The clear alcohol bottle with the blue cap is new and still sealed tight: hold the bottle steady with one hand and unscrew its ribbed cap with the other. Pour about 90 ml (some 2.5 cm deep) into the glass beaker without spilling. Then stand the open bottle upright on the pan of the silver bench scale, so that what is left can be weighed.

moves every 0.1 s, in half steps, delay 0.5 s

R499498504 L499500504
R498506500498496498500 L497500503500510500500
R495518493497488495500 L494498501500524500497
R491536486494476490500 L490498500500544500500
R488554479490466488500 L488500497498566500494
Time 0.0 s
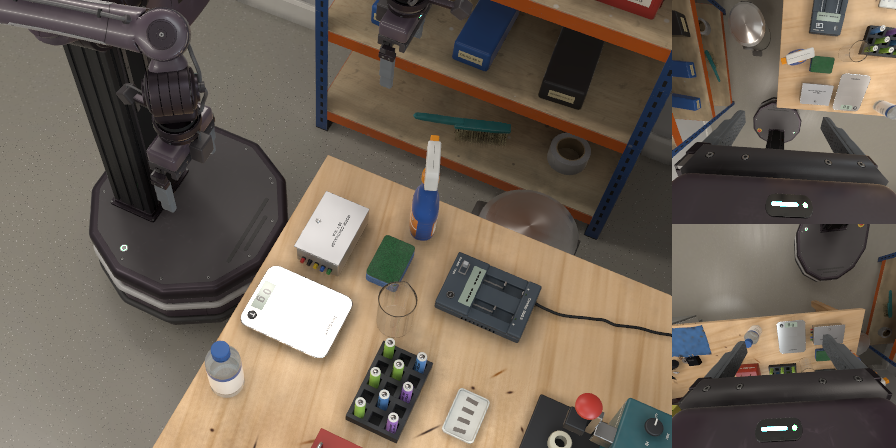C559 R446814459500600500544500590110e373736482 L530809516500600500456500410110e489742584

R489564475489460485500 L486500497498580500500
R489568473485456484500 L486500497500588500492
R489568473483454486500e468532497 L486502497500590500500
R489566473480454488500e473522502 L487504495500592500491
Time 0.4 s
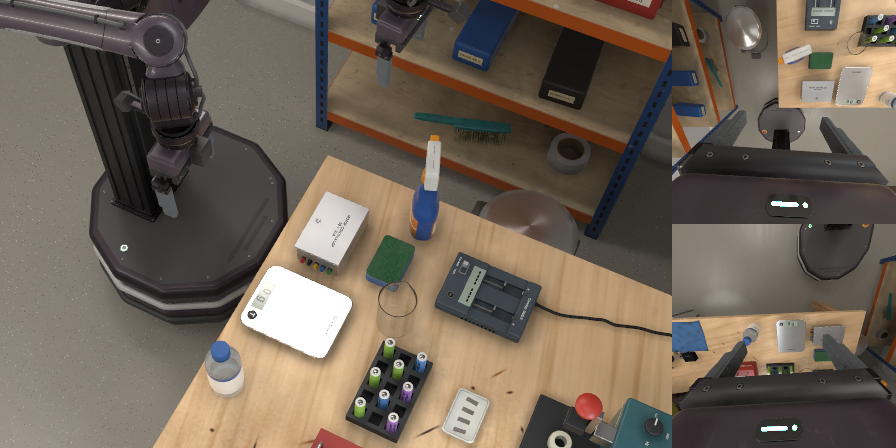C559 R446816458502600499540500592110e372737482 L530809516500600500448500414107e489742584

R491562474478454487500e477518503 L486504497498592500500
R493560476478456489500 L486504497498590500500
R493542484483468492500 L490504498500566500500
R495516493491486496500 L496502501500528500500e502510490
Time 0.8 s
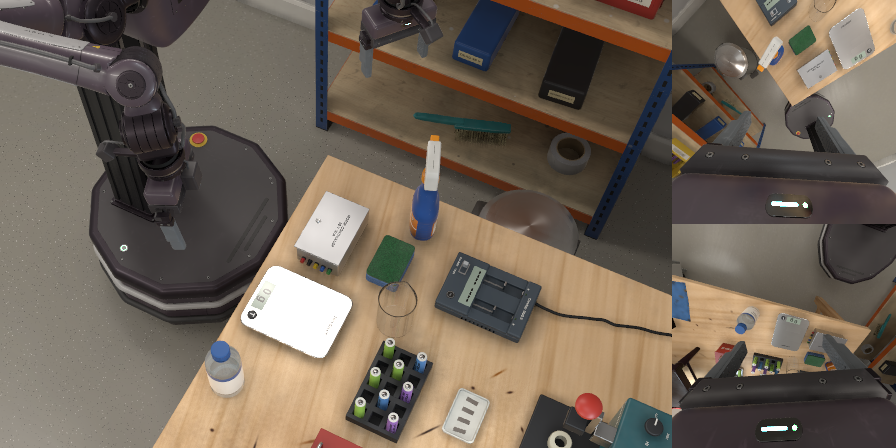C559 R443832451515599493507507600110e363747478 L527810514500600500406500466093e486739585

L500498502498506500500e512516490
Le515520487
Le516522483
L497500503e514524481
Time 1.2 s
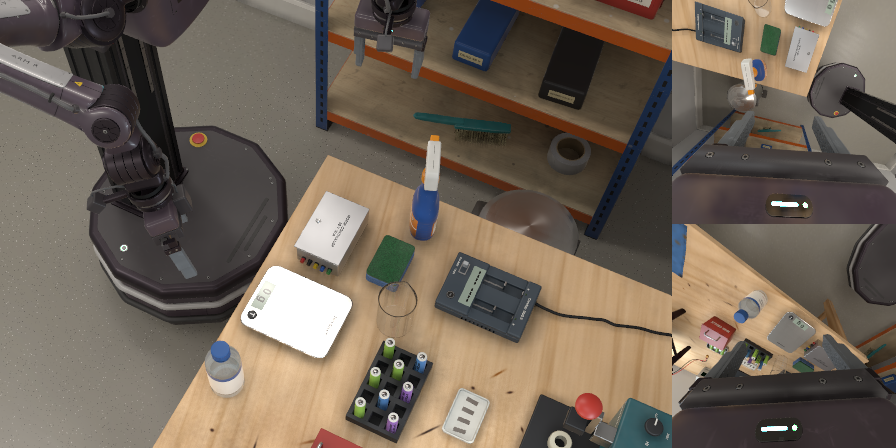C559 R442846445528595485475522594110e357751479 L524811513500600500405500533084e483736587

Le512524480
L497500503500500500491e512524480
R497514495495488497500 L495500503500524500500e503512486
R495538485483470494500 L490506500500562500483
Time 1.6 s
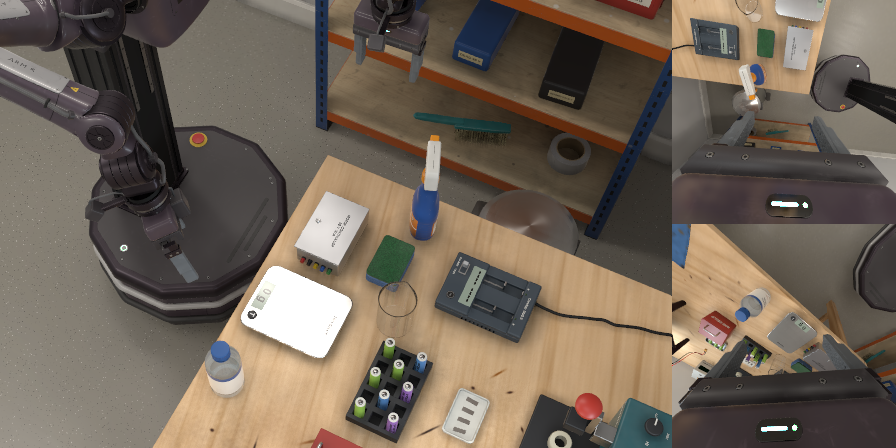C559 R442847444529594484472525593110e356752480 L524811512500600499408500539084e485738586

R494552478475460493500 L486508497500586498500
R494552478471458492500 L484508497500592498478
R494550478469458493500 L486508497500592500500
R496548479466458495500 L488510497500592500500e495498497
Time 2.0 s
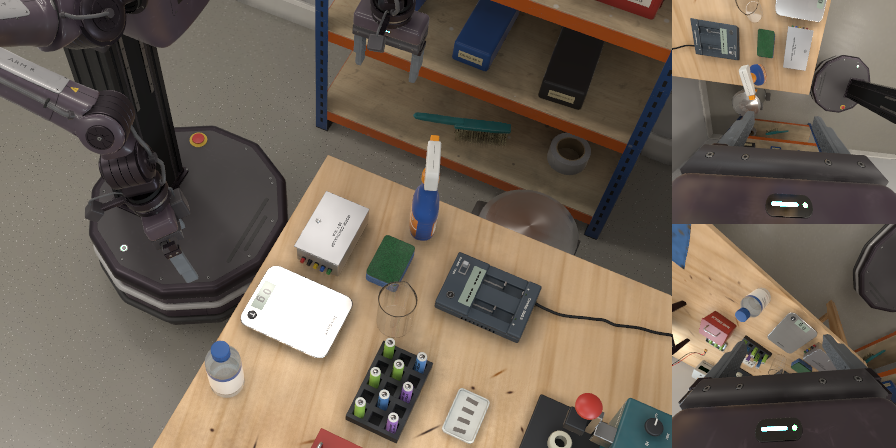C559 R442848444530594484471525592110e356752480 L524811512500600499409500541084e489742584

R496544479466460495500 L490512498500592500500e501506494
R496542479466462497500 L490512498500592500500e506512491
R498540481464464498500 L488512497500592500500e506514491
R498538483462464498500 L488512497498592500497e506510491
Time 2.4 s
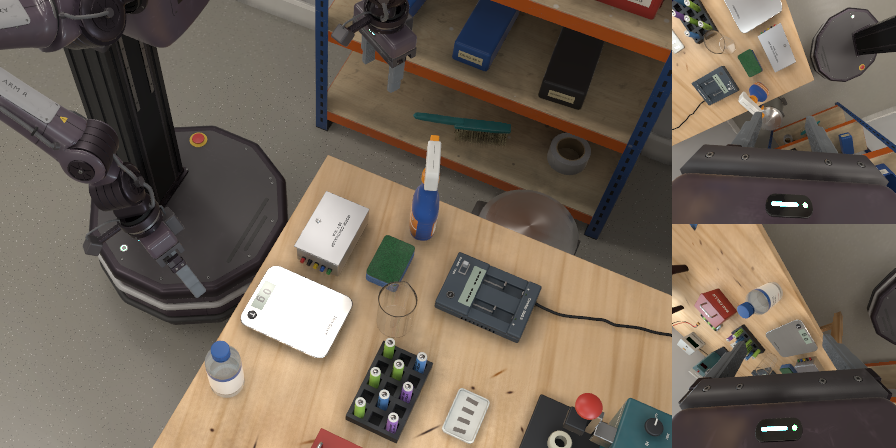C559 R441859439541588477448543573110e355753479 L522813511500600500452500588062e487740584

R498534483461466500500 L488514497500592500500e502508492
R499532484461468500500 L490514498500592500497e498506491
R501530484459468501500 L490516498500592500500e500508492
R503528486457468501500 L490516498500592500500e502510492
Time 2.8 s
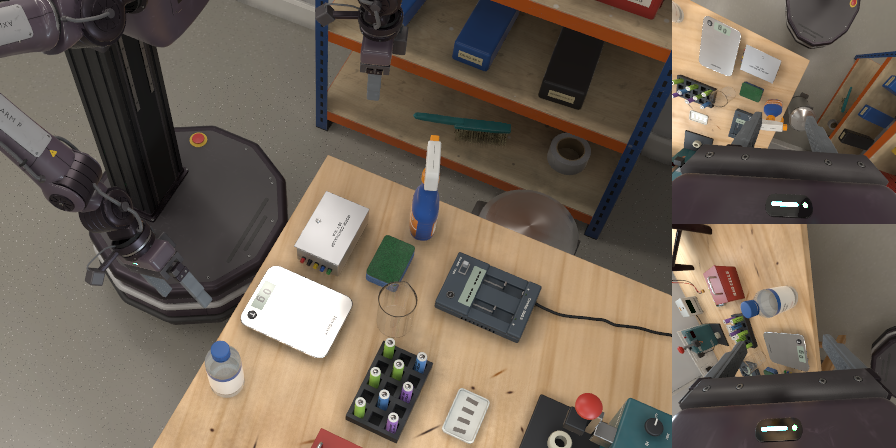C559 R440868434551581470433559545110e356757475 L520815510500600500513500599062e487740584

R503526486456470503500 L490518498500592500500e504510493
R503524486456474505500 L490518498498592500500e502508492
R503520488456476505500 L490518500500592500500e499508494
R505518489454476504500 L492520500500592500500e502510490
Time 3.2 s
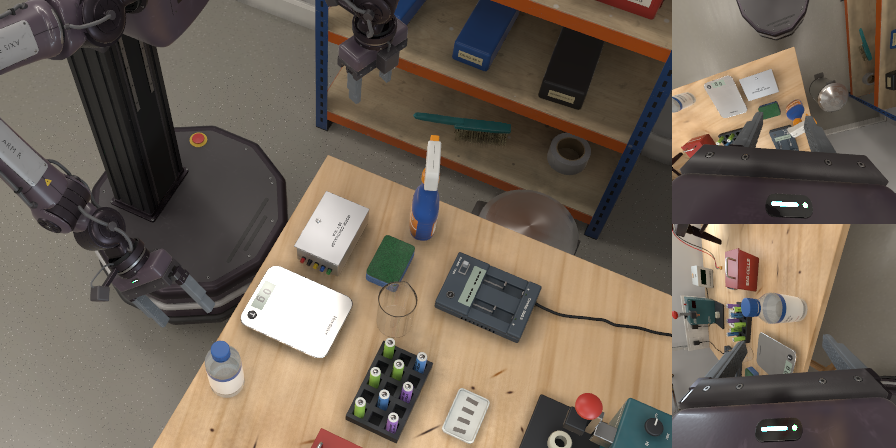C559 R440878429561569462426567503110e359764469 L517819508500600500580500560059e487741583

R505518489454476506500 L490522500500592500500e504512491
R506516491454478506500 L490522498500592500500e504512491
R506512491451482508500 L492522498500592500500e502512490
R506510491451484508500 L492522498500592500500e502512492
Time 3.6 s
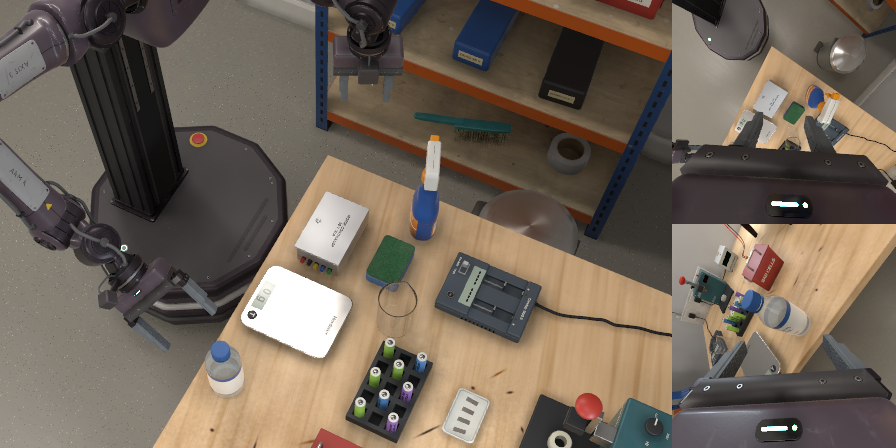C559 R441884426569557455428560465110e362774462 L515823507500600500600500493059e488742583

R506510493453486508500 L492522500500588500500e502512490
R505506495455488509500 L494522501500584500500e502512490
R505504497463490508500 L494518501500570500500e502510492
R504500499474494505500 L496512501500548500500e500508492
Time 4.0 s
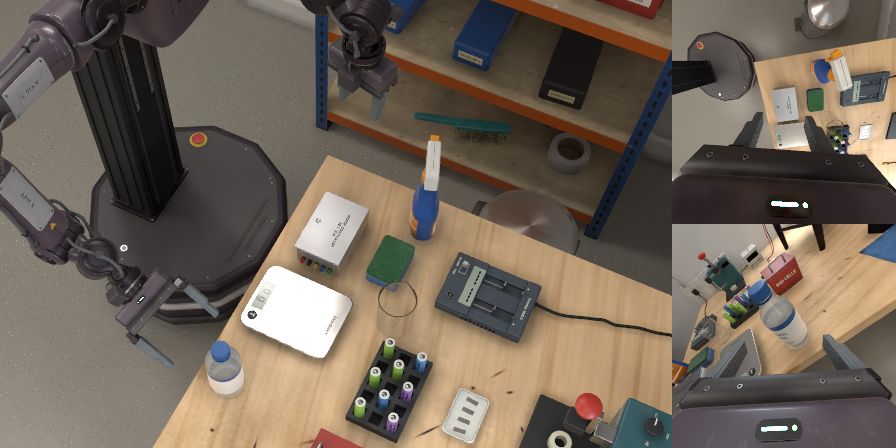C559 R442888423575545451434542438110e366786458 L514828506500600500577500436059e489744582

R502498500485496503500 L498506502500528500500e499508494
L499502504
R500498502498500500500
hold
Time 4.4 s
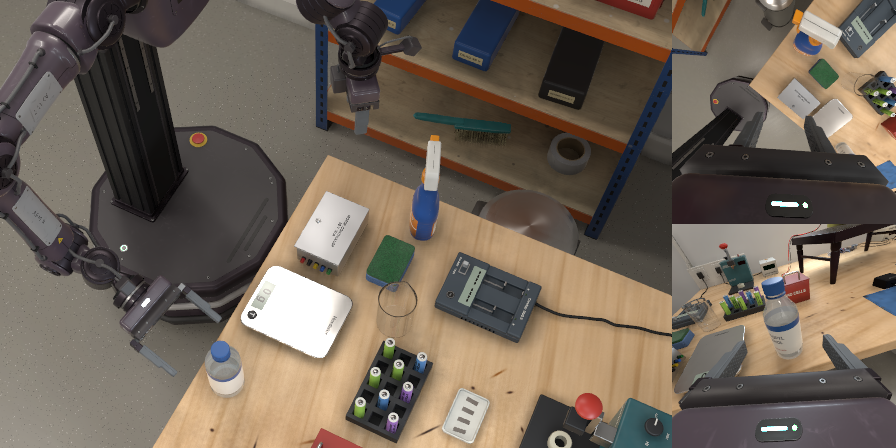C559 R444891421578530446441509420110e370798456 L512834505500600500512500401059e490746581

hold
hold
hold
R499496504 L499498506
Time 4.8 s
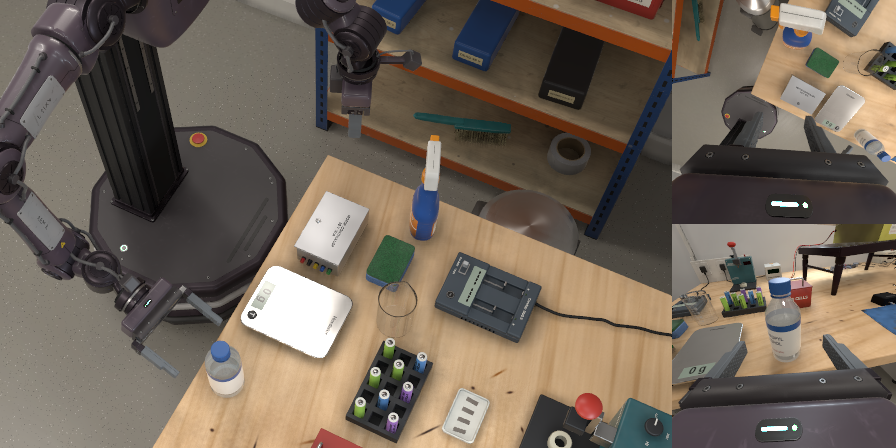C559 R444891421579526445443500418110e371801456 L512835505500600500494500400059e490747580

L498498508
R499496504
L497498503
hold
R502500500500500500495
R514504491
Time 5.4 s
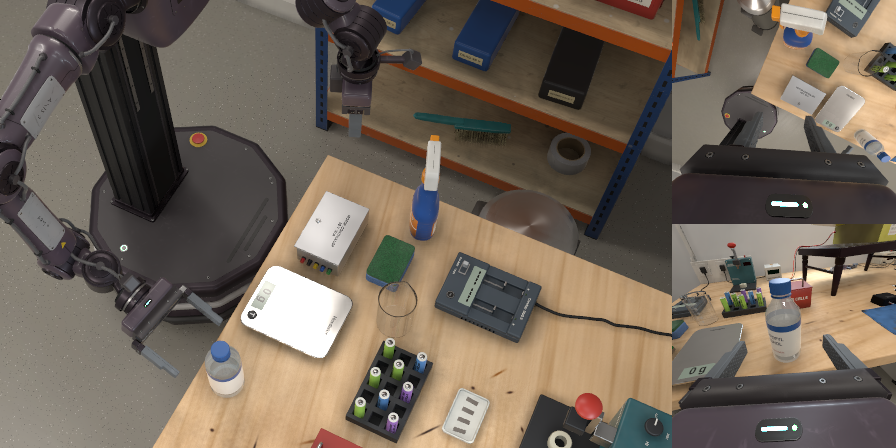C559 R444891421579526445443500418110e371802456 L512835505500600500495500400059e490746580

R529510480
R541516472
R548516467500500500495
R546516465
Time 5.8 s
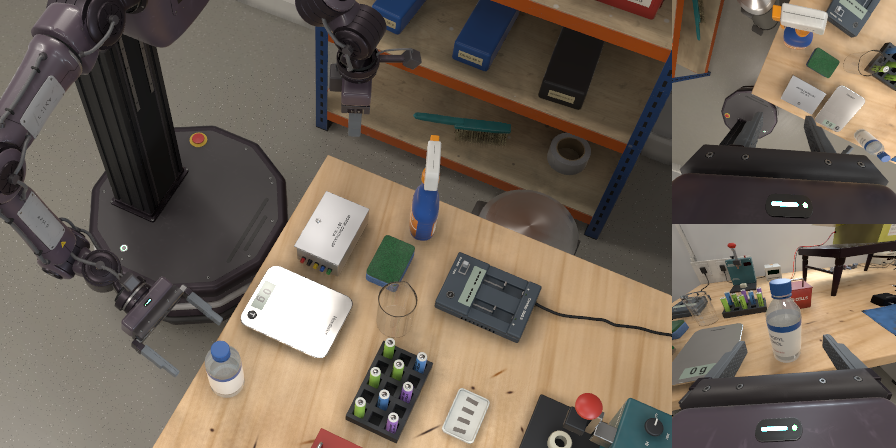C559 R444891421579526445443500418110e371802456 L512835505500600500495500400059e490746580

R543514471500500500495
R531508480
R519502486500502500495
R509500496
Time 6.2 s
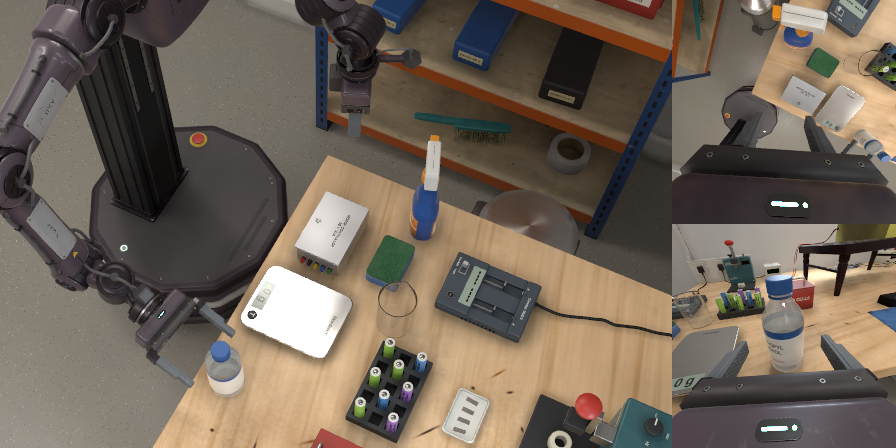C559 R452894415579526445443500418100e373805456 L512835505500600500495500400059e490746580

hold
hold
R500498502500500500495
hold
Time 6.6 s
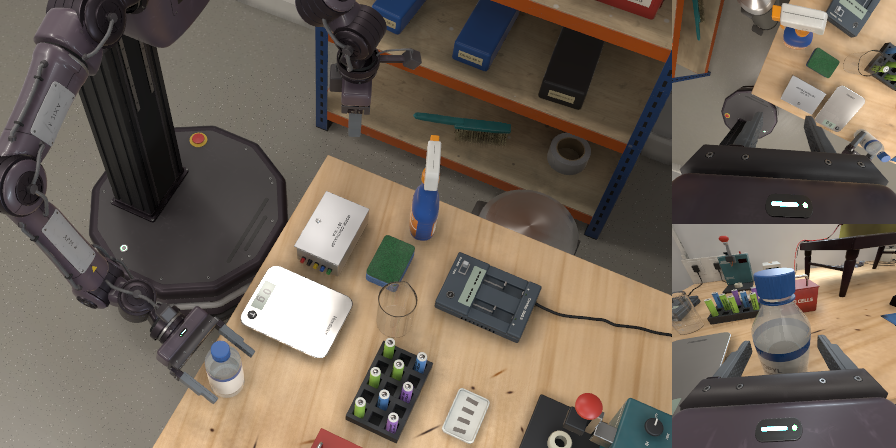C559 R460897410580525445443500418095e377810456 L512835505500600500495500400059e490746580

R500498502500498500495
hold
R498496502500500500495
hold
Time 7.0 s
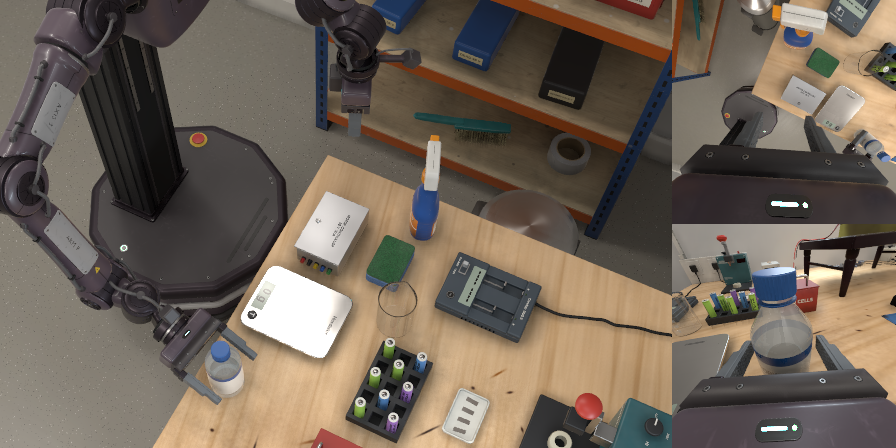C559 R461897409579526444442500418090e377811456 L512835505500600500495500400059e490746580

R499498504498500500495
hold
R500498502500500500495
hold
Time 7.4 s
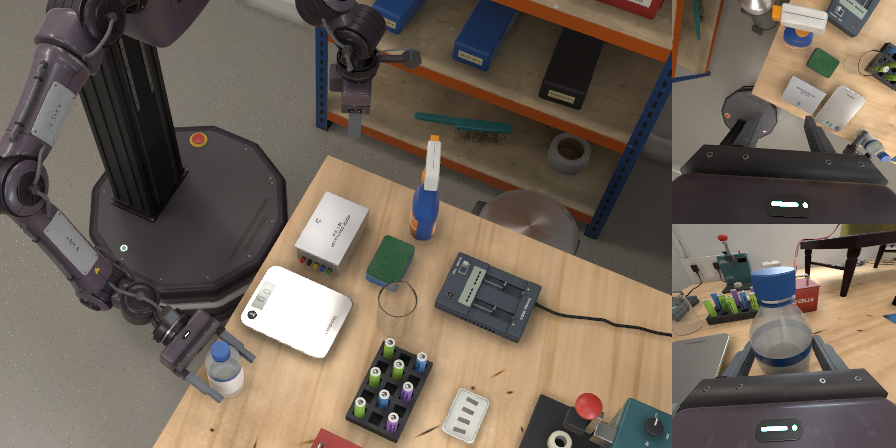C559 R461897409579526445443500418075e377811456 L512835505500600500495500400059e490746580

R499496504500500500495
hold
R500498502500500500495
hold
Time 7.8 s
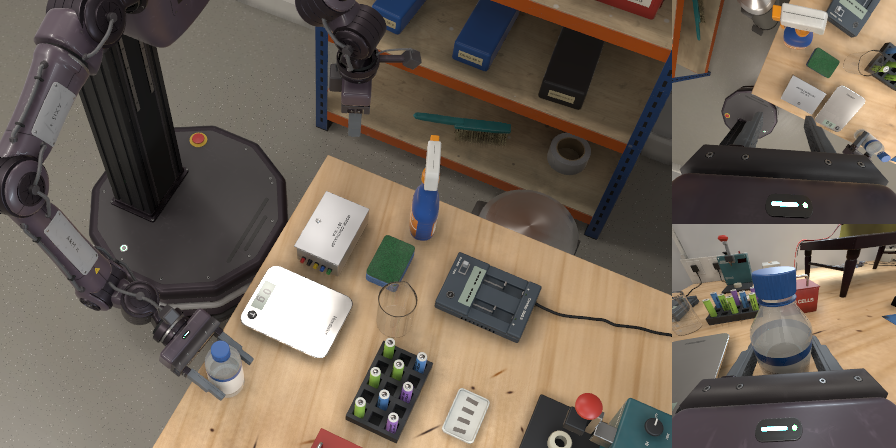C559 R461897409579525445443500418070e377811456 L512835505500600500495500400059e490746580

hold
hold
R499480514500500500495
R504462529
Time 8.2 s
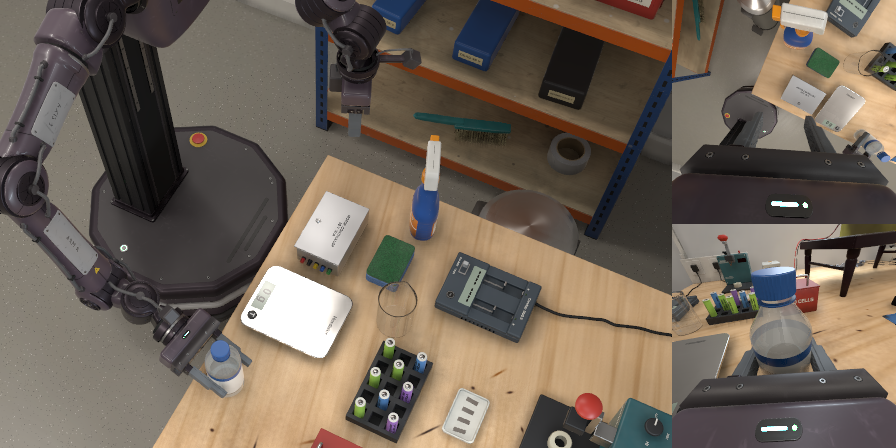C559 R461897409579526445443500418059e377811456 L512835505500600500495500400059e490746580

R521450552498494500500
R537450576498488500500 L499498506
R549456586500484500500
R554466590500480498500
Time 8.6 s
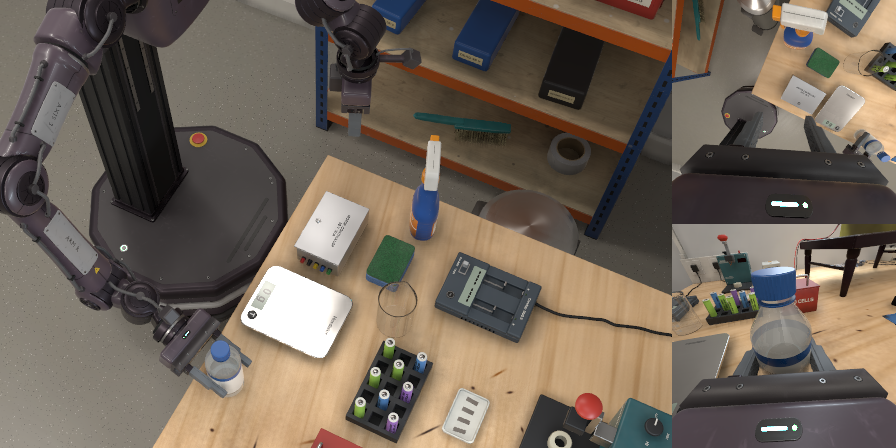C559 R461897409579526445443500418059e377811456 L512835505500600500495500400059e490746580

R554472590500478498500
R554476590500478500500
R556478590500478500500
R558480590500478500500
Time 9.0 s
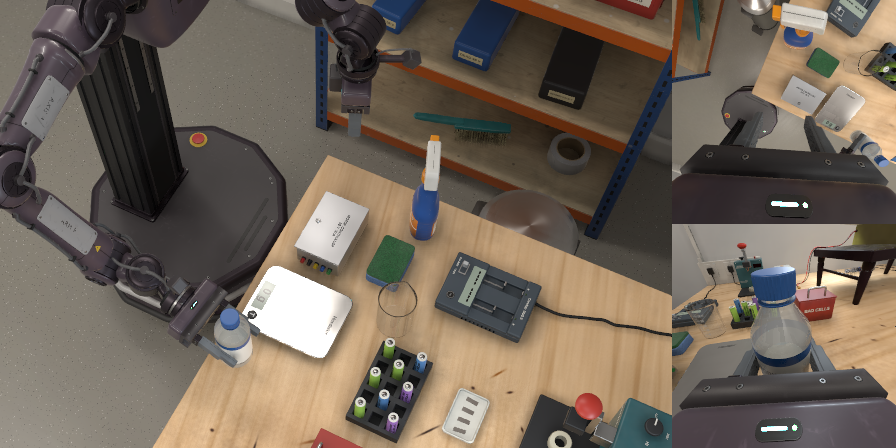C559 R465888420581526448446500416059e374804455 L512835505500600500495500400059e490746581

R558482590500478500500
R558484592500478500500
R556486590500478500500
R556486590500480500500e529526496
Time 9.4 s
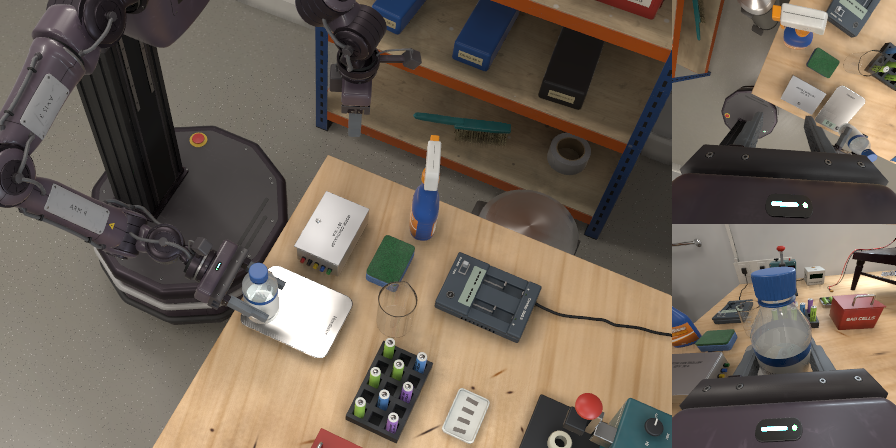C559 R479882442589526463462500408059e374803455 L512835505500600500495500400059e490746580

R556488590500482500500e538530496
R556490592500482500500
R554490590500484500500
R554490590500486500500
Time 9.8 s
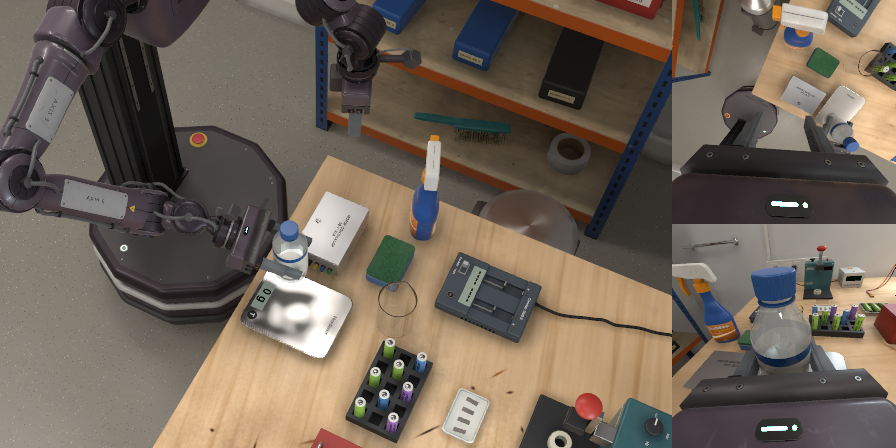C559 R492879462594526479478500402059e377807455 L512835505500600500495500400059e490746580

R554494590500488500500
R553494585500492500500
R542494571500494500500
R528496551
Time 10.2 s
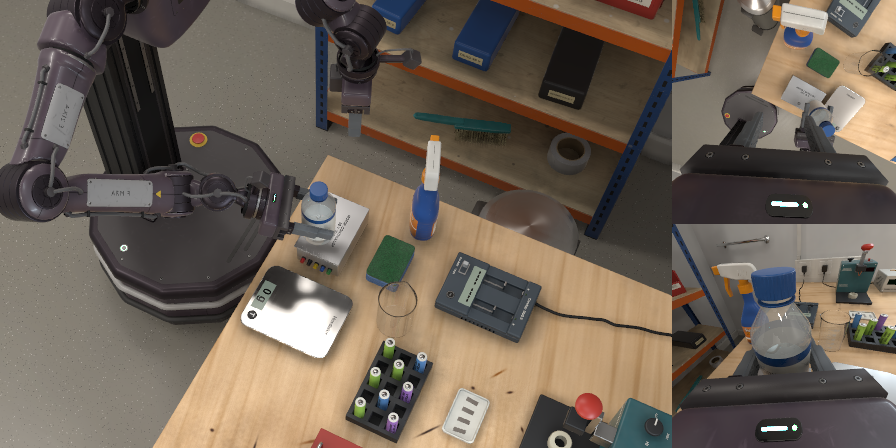C559 R505876481596526492492500400059e384814454 L512835505500600500495500400059e490746580

R512498527
hold
hold
hold
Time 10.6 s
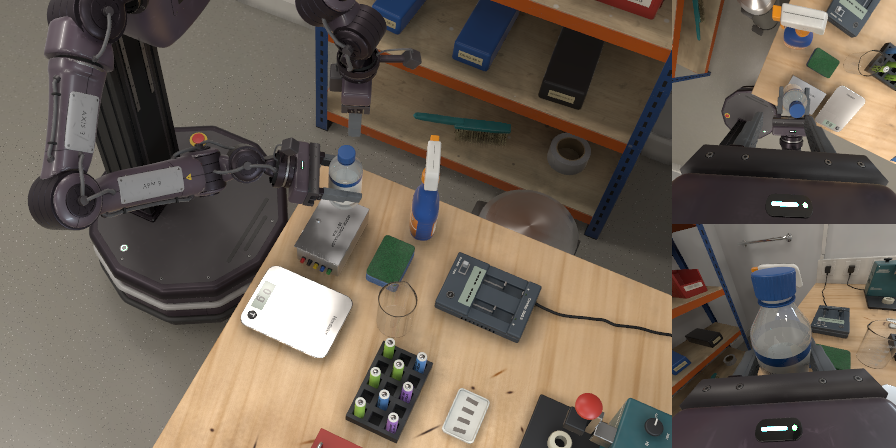C559 R517875500597526500500500400059e395825457 L512835505500600500495500400059e490746580

hold
hold
L499514504498498500500
L500532502498496500500
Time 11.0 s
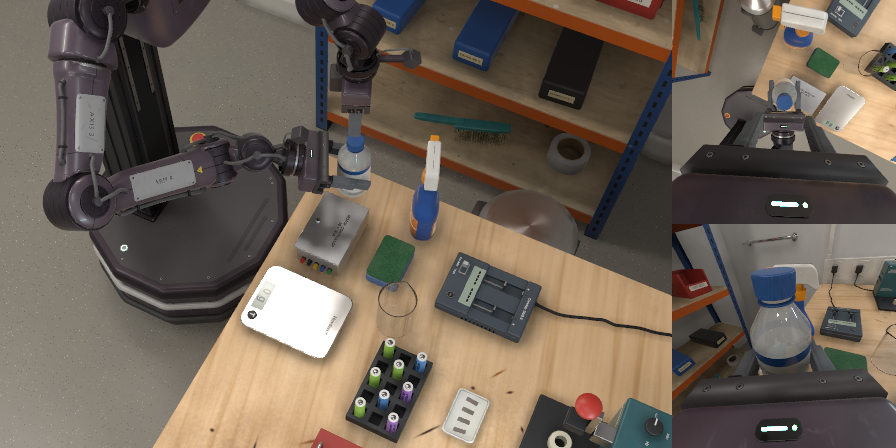C559 R520875505597526500500500400059e399829458 L512835505500600500495500400059e490746580

L498546502500494502500
L498552502500492500500
L500552502500494500500
L499548504500496500500
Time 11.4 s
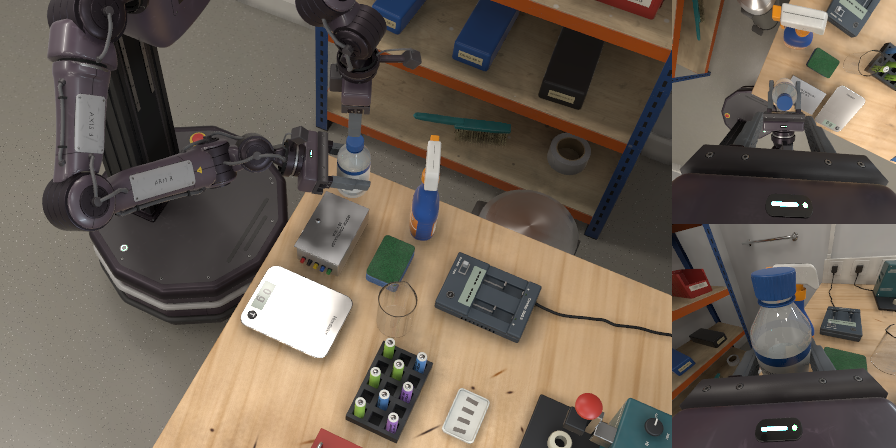C559 R519875505597526500500500400059e399829458 L512835505500600500495500400059e490746580

L499536504
L497522503
L497510503
hold
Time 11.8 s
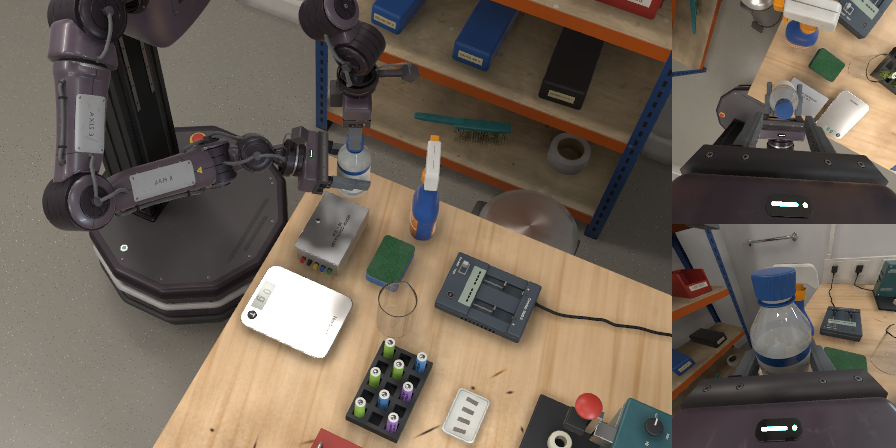C559 R519875505596526500500500400059e399829458 L512846505500600500500500400059e493751579

hold
L499498504500500500460
L500498502500500500460
L500498502498500500460
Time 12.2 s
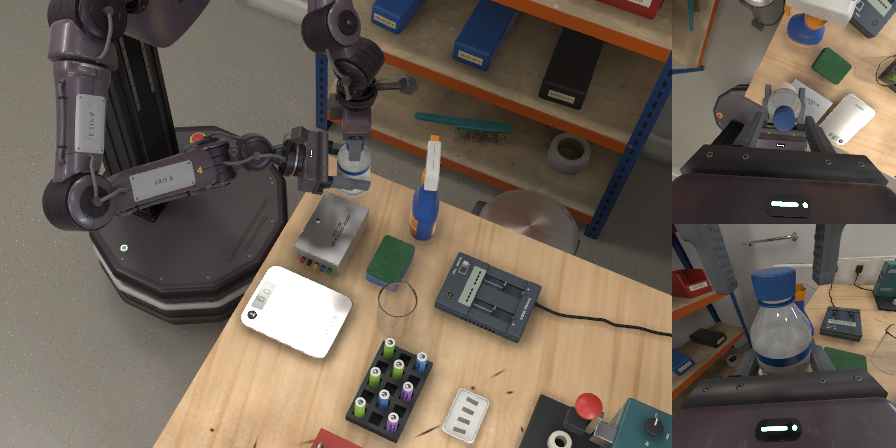C559 R519875505597526500500500400059e399829458 L512854505500600500501500400059e495755577

hold
hold
L499498504500500500460
L499498504500500500464
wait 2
